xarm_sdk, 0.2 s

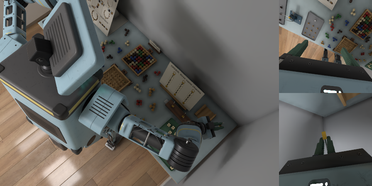R 325 -719 123, 63 -67 -40, 72 70 -5, 11. L 382 193 292, 0 0 -100, 0 -100 0, 110. Base. Camera -74 -503 1310, 26 20 -94, 53 -85 -3
right.set_servo_cartesian([324.6, -719.2, 123.0, -173.2, 66.6, 140.4])
right.set_gripper_position(84)
left.set_servo_cartesian([381.6, 193.0, 292.1, 180.0, 0.0, 0.1])
left.set_gripper_position(850)
base.move(0.0, 0.0, 0.0)

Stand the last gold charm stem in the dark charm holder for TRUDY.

right.set_servo_cartesian([301.7, -666.4, 107.3, -172.7, 64.8, 157.9])
right.set_gripper_position(0)
left.set_servo_cartesian([381.4, 192.8, 292.0, 180.0, 0.0, 0.1])
base.move(0.1, 0.0, 0.0)
